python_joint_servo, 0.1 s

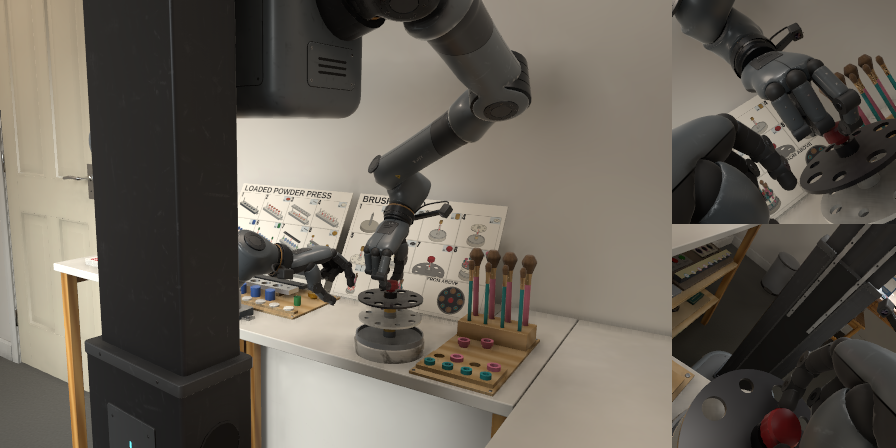R joints 65 19 -93 74 107 -80 -120, 407 -7 933, 0 0 -100, -100 -3 0, 12, tips 17 26 107, 26 66 109, 6 44 67, -13 40 59. L joints 2 48 -79 96 -83 -56 133, 348 75 926, 55 -21 -81, -80 14 -58, 21, tips 17 -21 123, 26 -72 124, 6 -44 75, -13 -40 67. Torso joints 886. Base. Camera -528 -605 1250, 77 61 -17, 62 -78 1
right.servo_j([1.140, 0.333, -1.618, 1.287, 1.875, -1.390, -2.103])
right.gripper.move(0.012)
right.move_thumb(0.017, 0.026, 0.107)
right.move_index(0.026, 0.066, 0.109)
right.move_middle(0.006, 0.044, 0.067)
right.move_ring(-0.013, 0.040, 0.059)
left.servo_j([0.030, 0.835, -1.372, 1.682, -1.451, -0.969, 2.318])
left.gripper.move(0.021)
left.move_thumb(0.017, -0.021, 0.123)
left.move_index(0.026, -0.072, 0.124)
left.move_middle(0.006, -0.044, 0.075)
left.move_ring(-0.013, -0.040, 0.067)
torso.move(0.886)
base.move(0.000, 0.000, 0.000)

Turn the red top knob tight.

right.servo_j([1.086, 0.480, -1.567, 1.401, 1.923, -1.161, -1.770])
right.gripper.move(0.000)
right.move_thumb(0.018, 0.030, 0.106)
right.move_index(0.026, 0.059, 0.106)
right.move_middle(0.006, 0.044, 0.065)
right.move_ring(-0.013, 0.041, 0.058)
left.servo_j([0.031, 0.834, -1.371, 1.681, -1.450, -0.969, 2.317])
left.move_thumb(0.017, -0.020, 0.123)
left.move_index(0.026, -0.073, 0.124)
left.move_middle(0.006, -0.044, 0.074)
